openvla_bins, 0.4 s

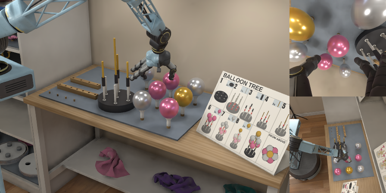R 64 -99 1893, 1 64 77, -100 -2 4, 105, tips 0 -65 176, 30 125 157, 0 63 178, -30 123 159. Camera 910, 0 -90 -43

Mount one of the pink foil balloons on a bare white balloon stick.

128 142 135 128 128 128 176 128 128 128 128 128 128 128 128 128 128 128 128
